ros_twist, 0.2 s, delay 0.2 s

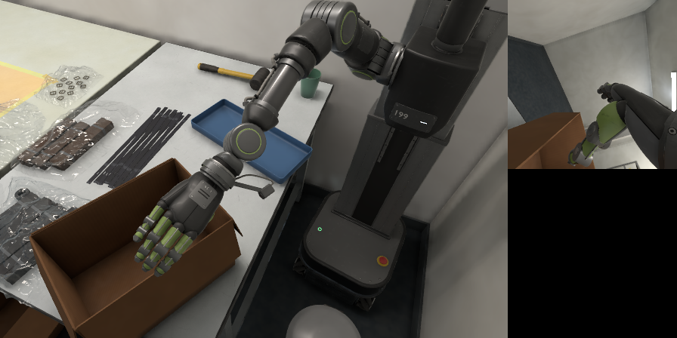R 737 -263 281, 51 -38 -77, 86 27 44, 83, tips 16 -16 107, 25 115 100, 6 117 105, -11 117 100, -32 109 82. Camera 905 -10 797, -57 -33 -75, -52 85 2

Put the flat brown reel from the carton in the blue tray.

twist: {linear: {x: -0.142, y: -0.099, z: -0.057}, angular: {x: 0.47, y: 0.59, z: -0.02}}
gripper: {position: 0.083}
thumb: {thumb_x: 0.000, thumb_y: 0.000, thumb_z: 0.000}
index: {index_x: 0.000, index_y: 0.000, index_z: 0.000}
middle: {middle_x: 0.000, middle_y: 0.000, middle_z: 0.000}
ring: {ring_x: 0.000, ring_y: 0.000, ring_z: 0.000}
little: {little_x: 0.000, little_y: 0.000, little_z: 0.000}
